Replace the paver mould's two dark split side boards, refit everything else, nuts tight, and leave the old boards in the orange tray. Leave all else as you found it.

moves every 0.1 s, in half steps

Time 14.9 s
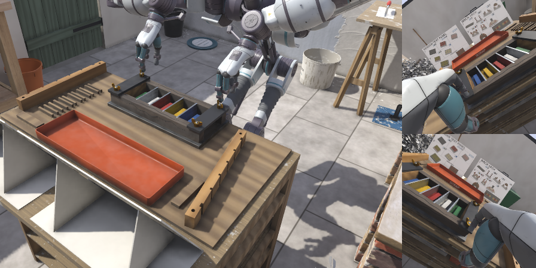C536 R452660582500600500442500418038t522517653i522595655m508554593e403626699 L528659529500600500557500582038t522484653i521405655m508446592e645552533

R469500477i499502500 L469500479i500499500m500500501
R479502468i499504500 L478502473i500497500
R492502465i499506500 L491502467i500496500
R507500465i499507500 L503502464i500495500
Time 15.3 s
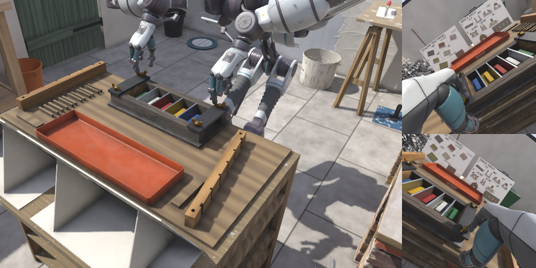C536 R447660577500600500442500419037t522517653i521595654m508554593e403627696 L523659525500600500558500582037t522483653i522406654m508446593e641552532

R519500470i499506500 L514500467i500494500
R529500477 L524500475i499494500
R535500490i500502500 L531498485i499495500
R536498503 L536498496i499496500
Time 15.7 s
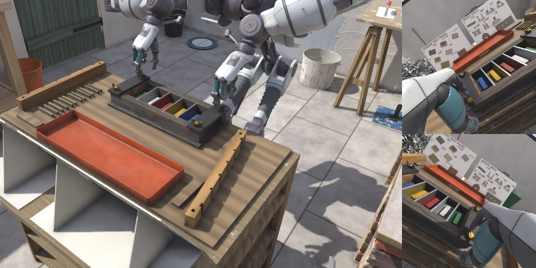C536 R452660572500600500442500419041t522517653i520602654m508554593e402627687 L527659519500600500558500582040t522483653i522399655m508446593e647555532

R531498516e500492494 L534500511i499499500
R526500526i501498500 L529500521i499501500
R515500533i501496501 L518498528i499503500
R501500535i501494501 L508500535i500505500
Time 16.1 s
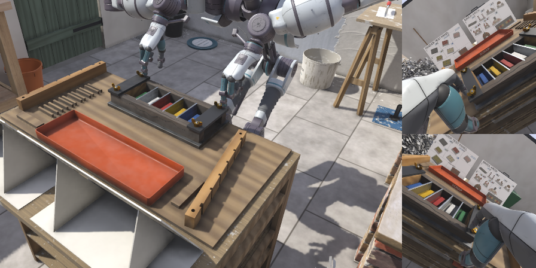C536 R457660576500600500442499419042t522517653i521605655m508554593e402627688 L533659522500600500558500582042t522483653i521396654m508446593e654557534

R488498532i501493500 L493500535i500506500
R476500527i499493500 L482500532i501507500
R468500519i499495499 L471500523
R463500508 L464500514i501505500
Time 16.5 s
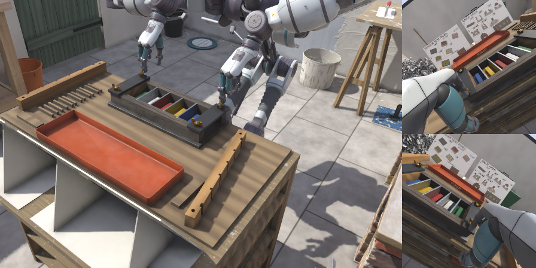C536 R454660582500600500442500418038t522517653i522596655m508554593e403626697 L531659529500600500557500582039t522484653i521402654m508446593e649553534

R462500492 L464500497
R468502480i499503500 L467500484
R479502470i499504500e498494486 L475502476i500498500
R489500466i499505500e497496474 L485500469i500496501
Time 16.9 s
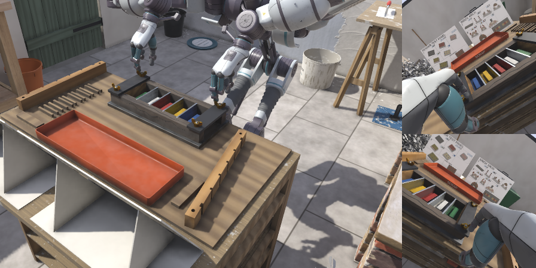C536 R448660579500600500442500418037t522517653i522594654m508554593e403626698 L524659527500600500557500582037t522484653i522406654m508446593e641551532

R503500464i499506500 L499500465
R514500467i499506501 L507502465i500494501
R513500480 L508500477i500495500
Ri500503500 Li499495499
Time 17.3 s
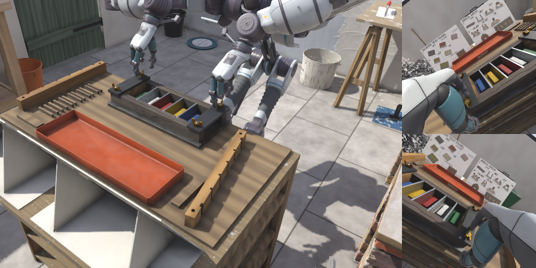C536 R449660573500600500442500419040t522517653i520601655m508554593e402627690 L524659521500600500558500582039t522483653i522402655m508446593e643553532

hold
hold
R515500496i501499500 L513500494
R529500494i501498500 L526500489
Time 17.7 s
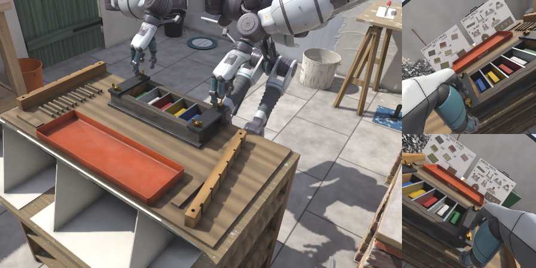C536 R450660573500600500442500419041t522517653i520603654m508554593e402627689 L525659520500600500558500582040t522483653i522399654m508446593e645553532

R537498500i501497500 L535500492i499500500
R534498511i501497500 L536500503i499501500
R527500522i501496500 L530500519i499502500
R517500531 L522498527i500503500
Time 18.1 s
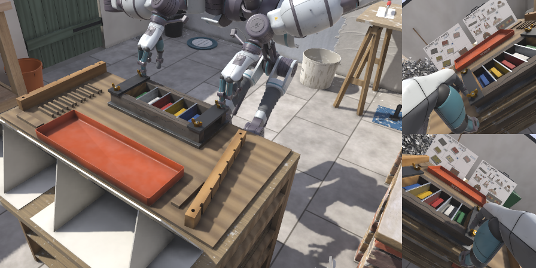C536 R456660574500600500442500419041t522517653i521602654m508554593e402627687 L532659520500600500558500582041t522483653i521397654m508446593e653556534

R504500536i501495500 L511500534i500504500
R493500535i501494500 L499500535i500505500
R481500528i500494500e503490543 L486500533
R470500521 L476500525i501506500
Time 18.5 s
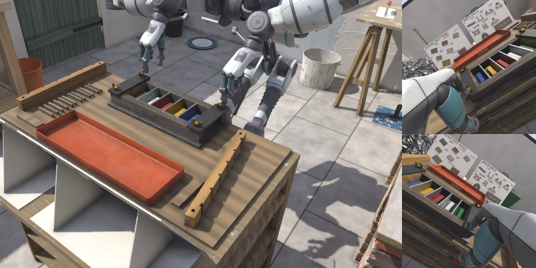C536 R456660581500600500442500418039t522517653i523598655m508554593e402626694 L533659527500600500557500582040t522483653i521399654m508446593e652554534

R463500508 L467500515
R462500496i499500500 L464500504
R466500482i499502500 L464500491
R474500474i498504500 L471500479
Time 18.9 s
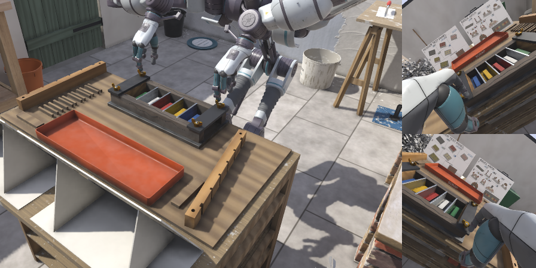C536 R449659581500600500442500418037t522517653i522594655m508554593e403626699 L526659529500600500557500582037t522483653i521405654m508446593e643551533

R487502466i498505500 L481502470i500497501
R501502465i499506500 L490500465i500496501
R514500467i499507500 L505500465i500494501e519518493
R524500473 L516500469e532520495
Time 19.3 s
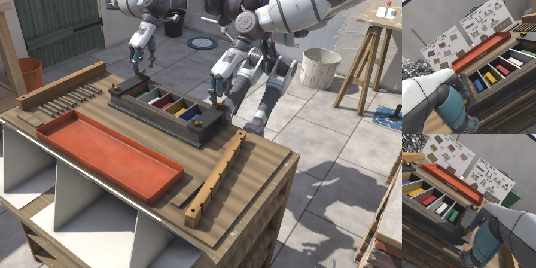C536 R448660574500600500442500419039t522517653i521598654m508554593e402627692 L524659522500600500558500582038t522483653i522404655m508446593e642552532

R533500483i500504500 L527500478i499495500
R536500496 L534500487i499496499
R534498511 L535500501i499497499
R529498521i501498500e500494500 L532500512
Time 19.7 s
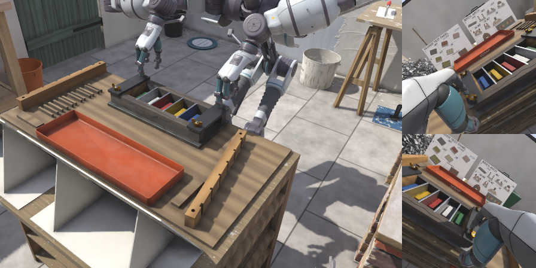C536 R455660573500600500442500419042t522517653i520604654m508554593e402627686 L530659519500600500558500582041t522483653i522398655m508446593e651556533

R518500528i501496500e500490516 L525500524i499501500
R510500535i501495500 L517498531i499503500
R495498535i501493500 L504498536i499505500
R482500532i500492500 L491500536i500507500
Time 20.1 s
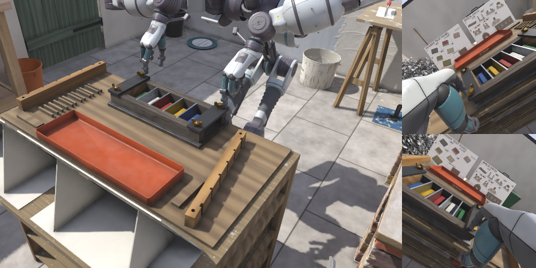C536 R457659579500600500442499418042t522517653i522603655m508554593e402626691 L534659525500600500557500582042t522483653i520395654m508446593e654556534

R471500523i500493500 L479500529i501508500
R464500514i499496500 L470500521i501507500
R463500500 L465500510i501505500
R465502487i498501500 L464500496
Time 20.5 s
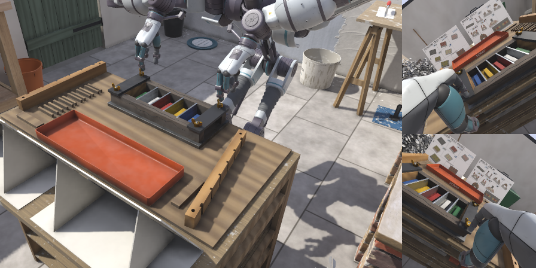C536 R451659582500600500442500418037t522517653i522594655m508554593e403626699 L529658529500600500557500582038t522484653i521404654m508446593e646552533

R472502474i498503500 L468502482i500499500
R483500467i499504500 L476502473i500497500
R499500465i500503500 L489500468i500496500
R512498468 L501500466
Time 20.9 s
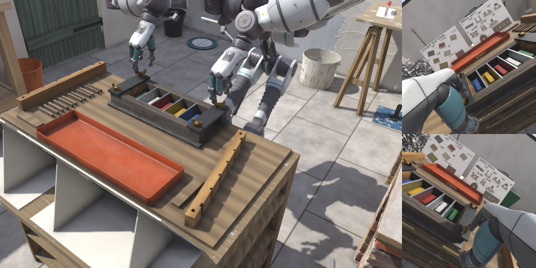C536 R447660576500600500442500419039t522517653i521598655m508554593e402627695 L523659524501600500557500582038t522483653i521403654m508446593e641551532

R522498475e499496457 L514500469i500498500
R528500482e498494463 L522500475
R528500495 L525500487
R521500502t500502500i500498500 L521498494t500498500i500502500
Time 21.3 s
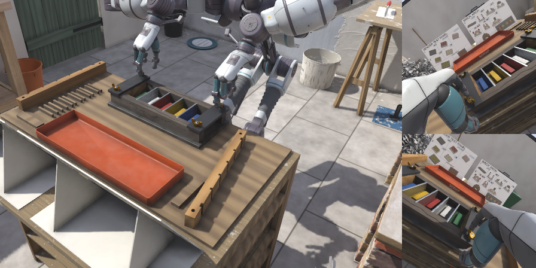C536 R452659572500600500442500419039t522517653i521599655m508554593e402626687 L527659519500600500558500582039t522483653i521401654m508446593e647554532

R506500498t500506500i501495500 L503498497t499494500i500505500
R487500491t500509500i501491500 L486500494t499491500i500509501
R475500490498500501500t500511500i501490500 L484502488498500501500t500489500i501510501
R470502496495500504500t500510500i501489500 L491502484495500504500t500489500i501511500
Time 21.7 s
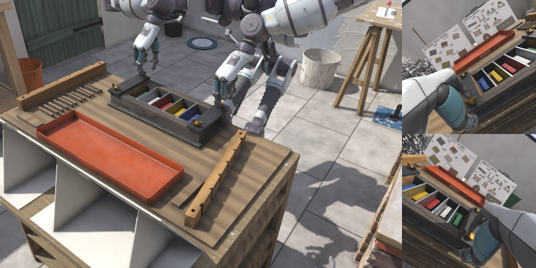C536 R451659571500600499442499419027t522525653i522591655m508554593e402627687 L526659518500600500558500582027t521475654i522409655m508446593e647555532

R471500500493500504500t500510500i501489500 L498500484493500506500t500490500i501511500
R471500502495500504500t500509500i501489500 L500500485493500506500t500490500i501512500
R471502500495500504500t500510500i501493500 L500500484495500504500t500490500i501506500
R470502498495500504500t499503500i500495500 L497502482495500504500t500496500i501506500
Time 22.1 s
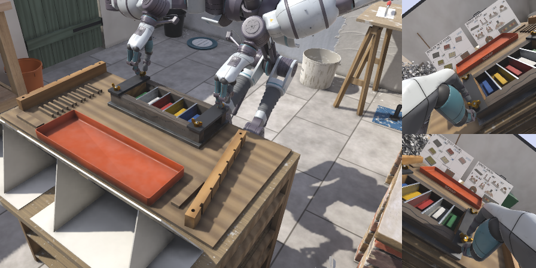C536 R445660571497600495442494419009t522536653i524578655m508554593e402628693 L526659514496600495557506582008t521463654i523422655m508446593e648557531

R481502499497500503500t499503500i500497500 L497502488t500496500
R494500500i500499500 Lt501497499i501506499m500500499
Rt501506499i501495499m500500498 Lt500498500i500501500
Rt500503500i500497500m500501500 Lt500497499i500504499
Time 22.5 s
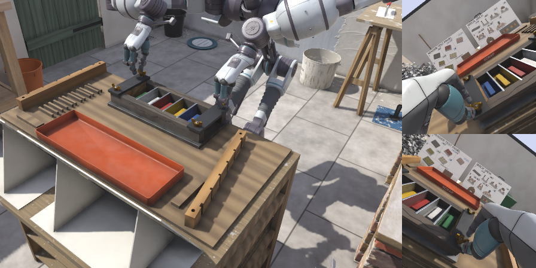C536 R442660570496600494442492419005t521540653i524575655m508554593e403628694 L525659512495600494557508582002t522459653i524427655m508446593e648557530

Rt500505500i500496500m500500501 Lt500494498i501507498m500500498
Ri500497500m500500501 Lt500498500i500503500m500500501
Rt500505500i500496500 Lt500497501i500502501m500500501
Rt500505500i500496500 Li500501501
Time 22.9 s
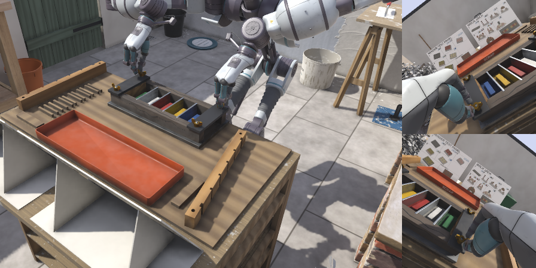C536 R442660570495600494442492419000t521545653i524570655m508554593e403628694 L525659512495600494557508582000t522456653i524430655m508446593e648557530

Rt500505500i500496501 Lt500496500i501504500
Rt500501500i501495500 Lt500494500i501505500
Rt501504498i501495498m500500499 Lt500497499i500502499
Rt501510496i502491495m500500496 Lt501492497i501507497m500500498
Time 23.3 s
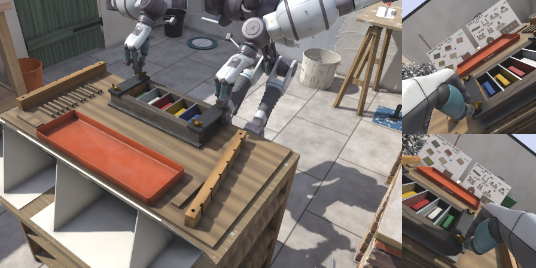C536 R442660571495600494442492419000t521546654i525567656m508554593e403628694 L525659512495600494557508581000t521453654i525432656m508446593e648557531

Rt502515494i502488494 Lt501488495i502513494m500501496
Rt501509497i501492497m500500496 Lt502484495i502511495
Rm500500496 Lt502481495i502513495m500500496
Rm500500496 Lt502483495i503515495m500500496
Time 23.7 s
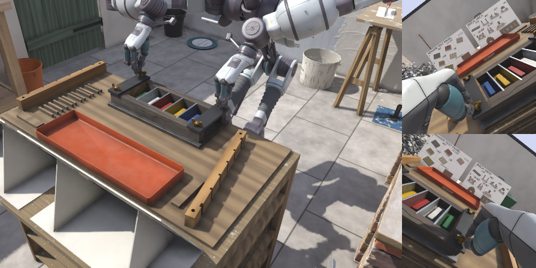C536 R442660571495600494442492419000t521549652i525568655m508555588e403628694 L525659512495600494557508582000t521451653i525433655m508447589e648557530

Rm500500496 Lm500500496
Lt503486495i503517494m500500496
Rm500500496
Lm500500496
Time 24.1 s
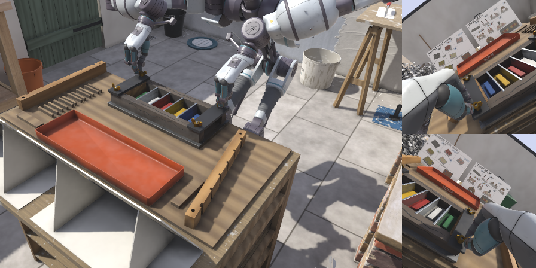C536 R442660570496600494442492419000t521548652i525568655m508555583e403628694 L525659512495600494557508582000t521451653i525433656m508446584e648557530

R499500498498492501500m500500496 L500500500500492500500
R497500497498476501500 L502500501500476500500m500499497
R497498497500466500500m500501498 L504498505500464500500
R497498497500462500500t502509498i502491497e503492534 L502498506499460498500e459496486
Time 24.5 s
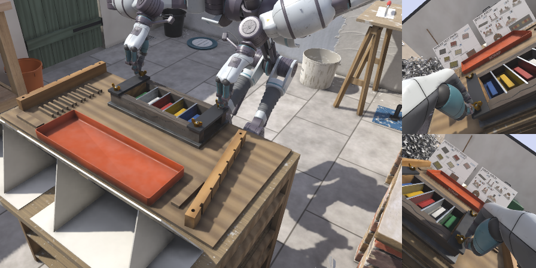C536 R442660570496600493455492411000t521548652i525568655m509555579e403628698 L526659513496600493545508589000t521451653i525433656m508445580e644555530

R498498494500460500500t502510497i502489496 L502498506499460498500t503485495m500499498e461510478
R498496492499460498500t502511496i502488495 L503500503500462500500e462518475
R500492492499462498500t502512496i502487495 L502494506500462500500e459512480
R498490494498464499500 L502490506499464498500e459504486
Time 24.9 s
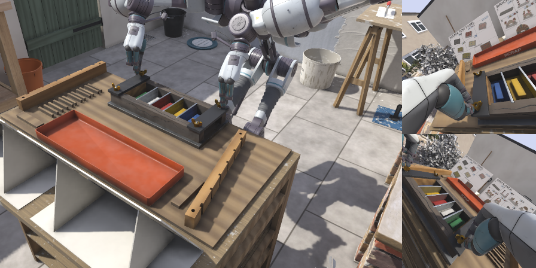C536 R442659568498600493482492402000t521548653i525567654m509556579e404627703 L527658514498600493517508598000t521451653i525433656m508444578e636558526

R497482497498472499500 L501480504499474498500e475508490
R496470499 L500470500499488498500e498512492
R489466499500504500500 L496468478500502500500
R472478497500520500500t501508498i501492497m500500499 L490480449500516500500
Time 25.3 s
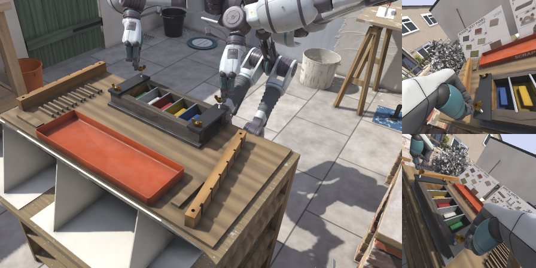C536 R440653568499600492492492401000t522549653i525567654m509556579e404625704 L526652513499600492507508599000t521451653i525433656m508444578e635560524

R457492495500530500500t501504499i500496499 L481492424500526500500
R449500495502534499500m501500500 L476500407500532500500
R446502494500536500500i501494498m500500501 L474502397500534500500
R446504494500536500500 L475504395500536500500e527542486
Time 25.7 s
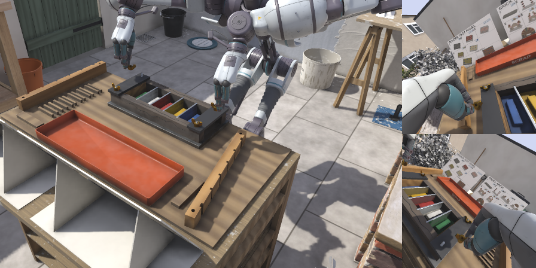C536 R430653567498600492469492405000t521548653i525568655m509556579e403625703 L522652495499600493528507596000t521451653i525433656m508444578e641565523

R449506495500534500500t501507498i501492497 L475502395499536502500
R453508496501534502500t501508497i501491497 L477502394499534502500
R458520497501530502500t502510497i502490497m500500499 L477512403499532502500
R464540497501522502500t502511496i502489496e500506494 L482534420499528502500
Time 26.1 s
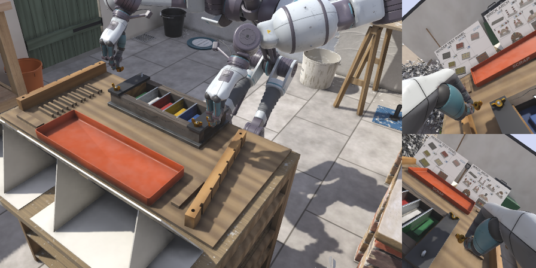C536 R420655566496600493447492416000t522548653i525568655m509556579e403626701 L517653473497600494550506586000t521451653i525433656m508444578e642572520

R474560497500514500500t502509497i502490496e501512504 L487558445499518502500
R489572499t501505499i500495498e503520510 L495576472499508502500
R498576501t501504499e503522510 L498582492
R500572500m500500501 L500578500
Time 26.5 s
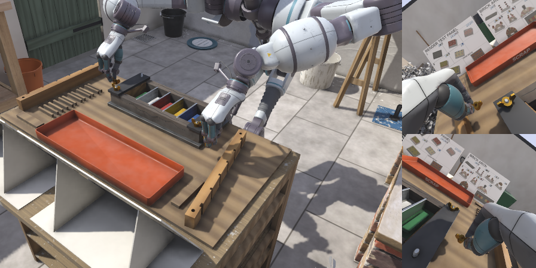C536 R417669566496600494442492419000t522548653i525568654m509556578e404630702 L515667466496600494557507582000t521451653i525433656m508444578e639579516

R500556500 L501564502
R500536500 L500540500
R501520502t501503499i501498499 L501522502t502492498i501508497
Rt500501500i500499500m500500499 Lt500501500i500501500
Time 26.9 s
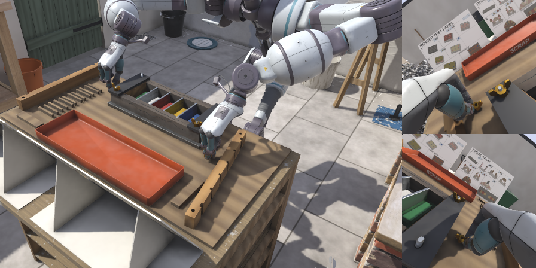C536 R417678566496600494442492419000t522548653i525568654m509556579e404633703 L515677466496600494557507582000t521451653i525433656m508444578e638583514

Rt500499500i500501500 L500502500i500499500
hold
Rt500499500i500501500 Lt500500499i500500499
Rt500498500i500501500 Lt501500500i500497500
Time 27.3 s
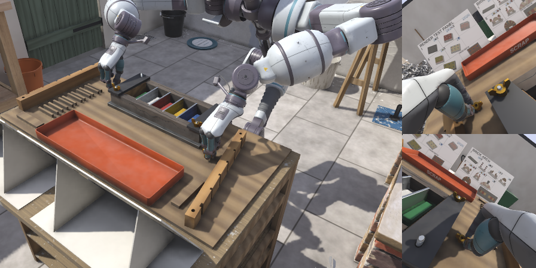C536 R417678566496600493442492419000t521546653i525569655m509556578e404633703 L515677466496600494557508582000t521455654i525434655m508444578e638583514

Rt500494500i499505500m500500501 Lt500503499i499491499m500500501
Rt500491500i499509500m500500502 Lt500507499i498485498m500501507
Rt500491500i498510500m500499509 Lt500511499i497479498m500502509
Ri499507500m500499506 Lt500508500i498489500m500501505
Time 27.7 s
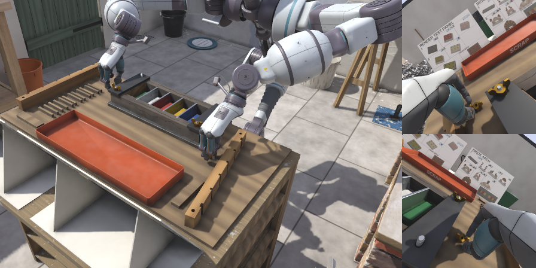C536 R417678566496600493442492419008t521538653i524577655m509555581e404633703 L515677466496600494557508582007t521461653i524421654m509446584e638583514

Rm500499509 Li499498501m500502505
Rm500500507 Lm500501504
Rm500500506 Lm500501504
Lt500499500m500500503
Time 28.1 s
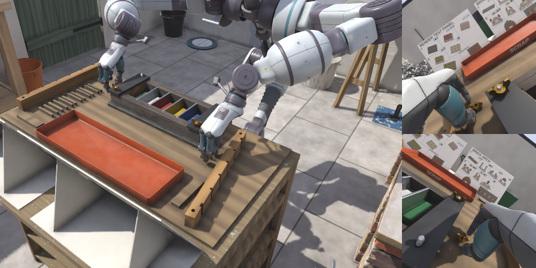C536 R417678566496600493442492419011t521536653i523581655m509554591e404633703 L515677466496600494557508582012t521465653i523418655m509448590e638583514

Lm500499502
Rm500500501 Lm500499502
hold
Lm500499502
Lm500499501
R500490500 L500486500
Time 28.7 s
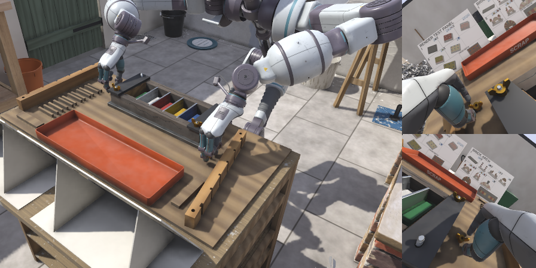C536 R417678566496600493442492419011t521536653i523581655m509554593e404633703 L515677466496600494557507582011t521465653i523419655m509446593e638583514

R500472500 L500460500
R500450500 L501432502
R501432502 L501412504e517470516
R506422498t500496500i499504500 L500410516t500504500i499496500
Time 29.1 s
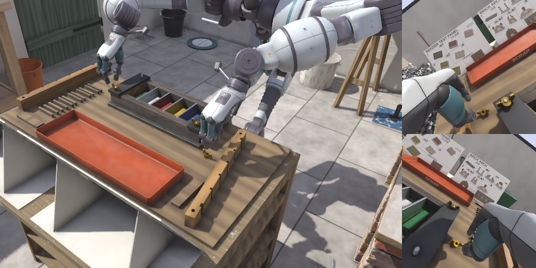C536 R417666566496600493442492419012t521536653i523581655m509554593e404630703 L515662466496600493557508582012t521465653i523419655m509446593e640578516

R511422493t500492500i499507500 L499422542502500499500t500508500i499493500
R524434481502500499500t500489500i499510500e495472458 L496444568503500497500t501511500i499490500
R540448466506500498500t500488500i499511500 L493466587505500496500t501512500i499489500
R550464457509500495500t500489500i499511500 L492480593507500496500t500511500i499489500
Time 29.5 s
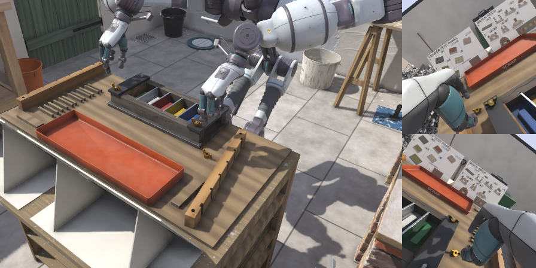C536 R423653561497600495442495419030t521523653i522592655m509554593e402625694 L514652482497600496557505582030t522477653i522407655m509446593e643571520

R553476452509500495500t500492500i499508500 L494488593507500494500t500508500
R545490461507500496500 L495496580507502494500i500495500
R530506475i500502500 L497510559i500498500
R515514488 L498514532504500499500t500501500
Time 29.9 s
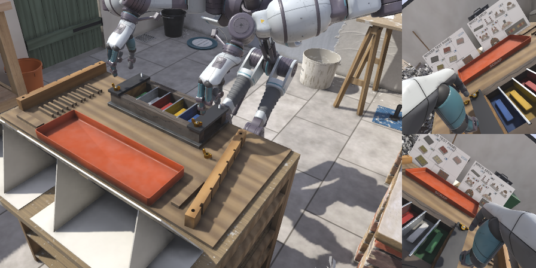C536 R432652554499600500442499419039t521517653i521599655m509554593e402624680 L513652497500600499558501582039t522483653i521401655m509446593e641567522

L499510513
hold
R500500500
hold
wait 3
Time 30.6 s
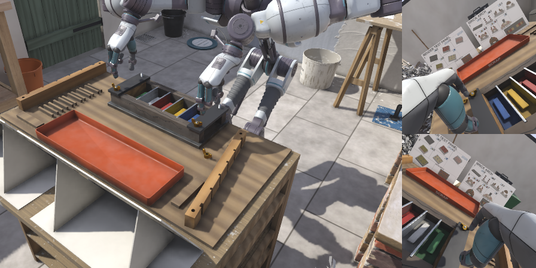C536 R432653554499600500442499419039t521517653i521599655m509554593e402625679 L513652498500600500558500582039t521483653i521401655m509446593e641567522

R506510500501500498500 L488504509e486502495
R509520502 L477510521e473498493
R506526500 L478520518e473500493
R501524502 L486526510e481504493
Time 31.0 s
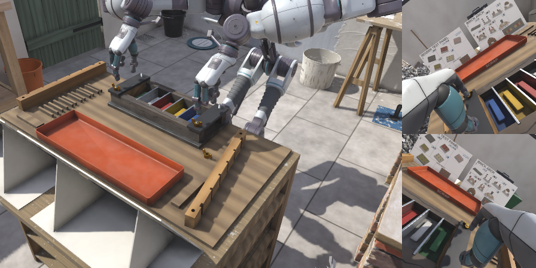C536 R433656554500600500442500419039t521517653i521599655m509554593e402626679 L510654500500600500558500582039t521483653i521401655m509446593e637567521

R502524501 L497530503e490510492
R500520500 L500526500e490512492
R494514500 L494516500
R485504500 L485506500
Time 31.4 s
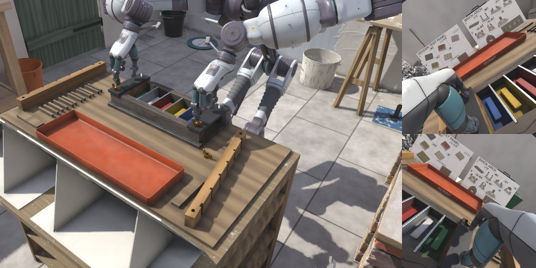C536 R433661554500600500442500419039t521517653i521599655m509554593e402628680 L509660501500600500558500582039t521483653i521401655m509446593e635569519

R483502498 L482500497
R484500494 L484500494
R484500488 L484498488
R483500482e500494492 L484500480
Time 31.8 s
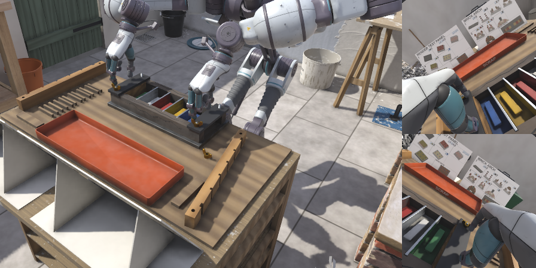C536 R430660553500600500442500419038t521517653i522596655m509554593e402628680 L506660500500600500558500582038t521483653i521403655m509446593e631568519

R484502473i499504500 L488500470i500497500
R490502465 L497502466
R507500465i499505500 L509502466i500495499
R521500469i500505500 L521502471i499495499
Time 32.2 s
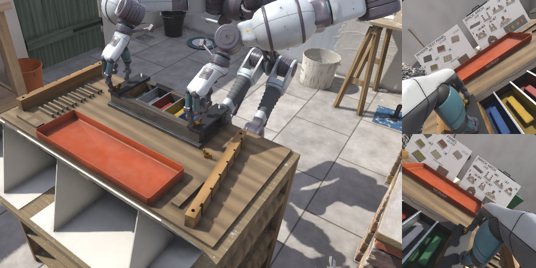C536 R428661547501600500442501419039t521517653i521598655m509554593e403628675 L504660494500600500558500582038t521483653i522403655m509446593e631569518

R532498479 L532500481i499495500
R537498490 L537500492
R536498504i501500500 L537500506
R534498518500498500500i501498500 L532500520i499501500
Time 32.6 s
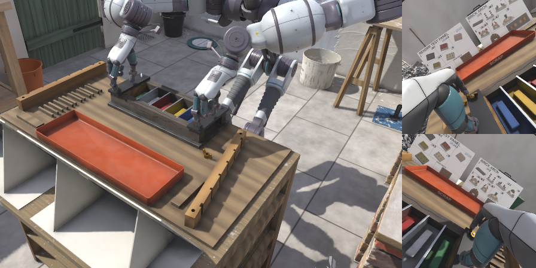C536 R434661545500600500441500419042t521517653i520604654m509554593e403628670 L511660492500600500558500582042t521483653i522396655m509446593e638570519

R524498529i501496500e497492519 L521498530i499503500
R512500536i501495500 L510498535i499505500
R497500536i501494500 L496498536i500506500
R484500533i501493500 L484500533i501507500
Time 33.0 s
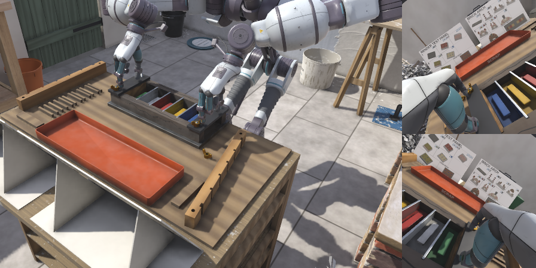C536 R437661551500600500442500418041t521517653i522602655m509554593e402628675 L514660498499600500557500582041t521483653i520397655m509446593e640570520

R473500524i500494500 L471500524i501507500
R464500514 L464500514e463494494
R463500500 L463500500e462498492
R463500487 L467502486
